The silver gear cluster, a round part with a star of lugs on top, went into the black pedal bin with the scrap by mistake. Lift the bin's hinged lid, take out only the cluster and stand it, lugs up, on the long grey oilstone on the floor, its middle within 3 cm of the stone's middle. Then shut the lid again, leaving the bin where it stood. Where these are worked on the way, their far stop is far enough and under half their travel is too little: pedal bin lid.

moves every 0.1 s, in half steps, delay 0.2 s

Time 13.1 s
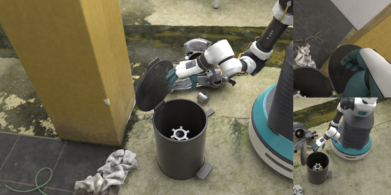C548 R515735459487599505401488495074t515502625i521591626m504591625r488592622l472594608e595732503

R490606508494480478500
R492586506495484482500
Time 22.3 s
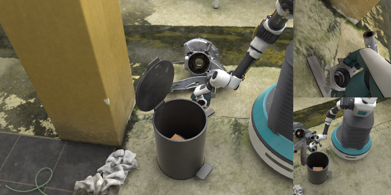C548 R546832526509599495407510535051t515514624i521580625m504579625r487586622l472577610e618724534

R501532498
R501526498497500503500
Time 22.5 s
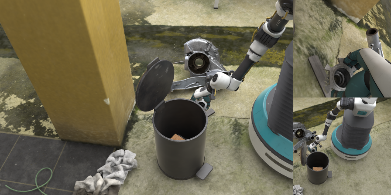C548 R546837526507600493407509535051t515514624i521580625m504579625r487586622l472577610e616726530

R501520498
R501516502
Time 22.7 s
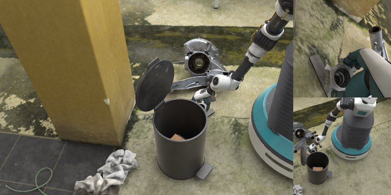C548 R546841525506599492407508535051t515514624i521580625m504579625r487586622l472577610e613727528

R501514502
R501508502
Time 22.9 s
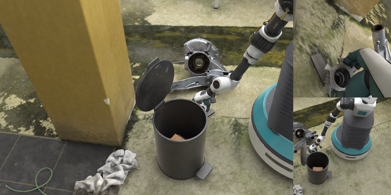C548 R546843526505599491407508535051t515514624i521580625m504579625r487586622l472577610e610728527

hold
hold
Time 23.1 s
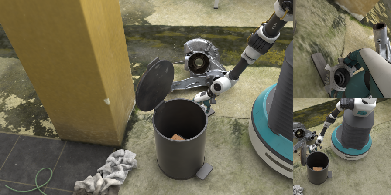C548 R546845526505600492407508535050t515514624i521580625m504579625r487586622l472577610e608728526

hold
R502502499499500498500t499530493i500484498m501491499r501495499
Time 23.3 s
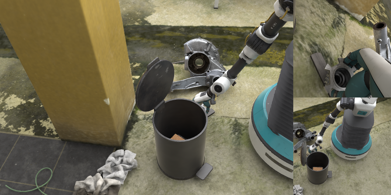C548 R546845526504600492407507535050t515515624i521580625m504579624r487586622l472577610e607728526

Rt499513499i500493500m500496500r501498500
Rt500499500i500501500m500501500r500501500l500501500
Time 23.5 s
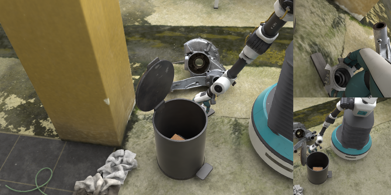C548 R546845526504600492407507535050t515515624i521580625m504579624r487585622l472577610e607728526

R507500498t500497500i500503500m500503500r500503500l500503500
Rt500496499i500505500m500506500r500505500l500505500
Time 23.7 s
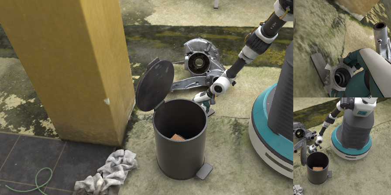C548 R545845526505600491407507535051t514513624i521580625m504579624r487586622l472577610e606728526

Rt500487500i500514500m500515501r500514500l500515498
Rt500481500i500516500m500519501r500516500l500518496
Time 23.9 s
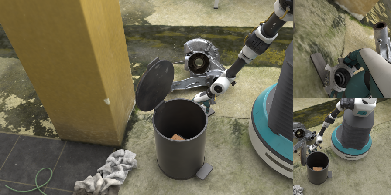C548 R546845526505599491407508535056t515511624i521583625m504581624r487587622l472579610e606728526

Rt500487500m500512501r500509500l500514496
Rt500496500i500504500m500504500r500499500
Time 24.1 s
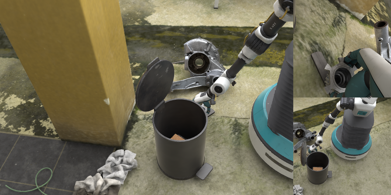C548 R546846526506599491407508535073t515503624i521591626m504591625r487596622l472588609e606728526

hold
Ri500499500
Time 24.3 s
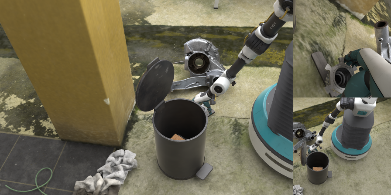C548 R546846526506599491407509535090t515494624i521599625m504599626r487602622l472597606e606728526

Rl500501500
hold
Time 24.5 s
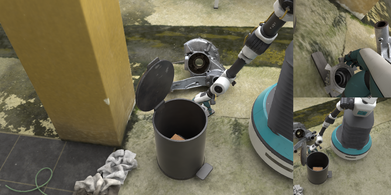C548 R546846526506599491407509535089t515495625i521598626m504599626r487599622l472599605e606728526

hold
hold
hold
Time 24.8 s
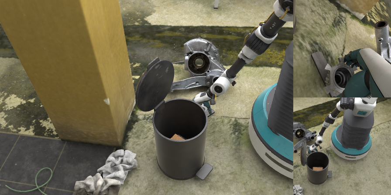C548 R546846526506599491407509535089t515495625i521598625m504599626r487599622l472598606e606728526

R500494500
hold
hold
R501494498
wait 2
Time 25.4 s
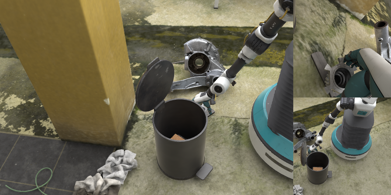C548 R546845526506599491407509535089t515495625i521598625m504599626r487599622l472598606e606728526

R499484498499500502500
R499474498
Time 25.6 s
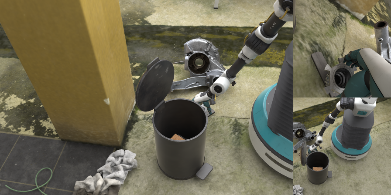C548 R546845526506599491407509535089t515495625i521598625m504599626r487599622l472598606e606728526

R500466500
R502462501
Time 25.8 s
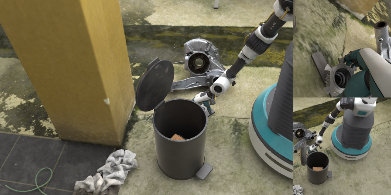C548 R546844526505599491407508535089t515495625i521598625m504599626r487599622l472598606e609728527

R502448501
R502436501
